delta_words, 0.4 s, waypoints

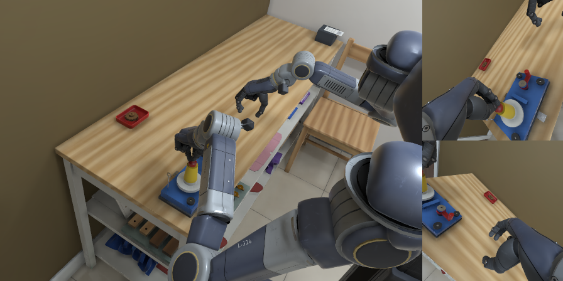R 229 645 892, 0 100 0, -93 0 37, 45, tips 15 17 124, 24 77 125, 6 77 125, -10 40 66, -22 39 59. L 47 660 655, -1 100 0, 48 0 -88, 0, tips 15 -48 122, 24 -50 125, 6 -50 124, -10 -41 62, -21 -40 56. Base. Camera 820, 10 66 74, 99 -15 0

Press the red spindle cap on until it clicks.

R right 0 tipaway 0t500500500i500501500m500500500r500500500l500500500 L down 18 near 1 tipaway 0t508457467i492525485m497522484r500500496l500500497 B500500500
